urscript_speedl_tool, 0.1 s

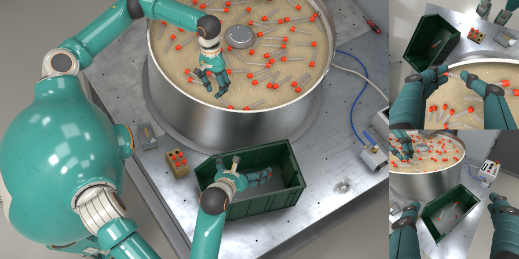R 205 1417 695, 42 57 70, 90 -15 -41, 126, tips 0 -75 146, 12 74 147, -12 74 147. L 128 1455 983, 13 94 -30, -75 30 59, 22, tips 0 20 146, 12 -19 147, -12 -19 147. Base. Camera 2522, 4 87 50, 100 -4 0

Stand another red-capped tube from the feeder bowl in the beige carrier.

speedl(in_tool([0.000, 0.000, 0.000, 0.00, 0.00, 0.00]), a=5) # right
rq_move(0) # right
set_thumb([0.000, 0.000, 0.000]) # right
set_index([0.000, 0.000, 0.000]) # right
set_middle([0.000, 0.000, 0.000]) # right
speedl(in_tool([-0.236, 0.080, -0.038, -0.41, -0.12, 0.85]), a=5) # left
rq_move(211) # left
set_thumb([0.000, 0.000, 0.000]) # left
set_index([0.000, 0.000, 0.000]) # left
set_middle([0.000, 0.000, 0.000]) # left
set_base([0.000, 0.000, 0.00])
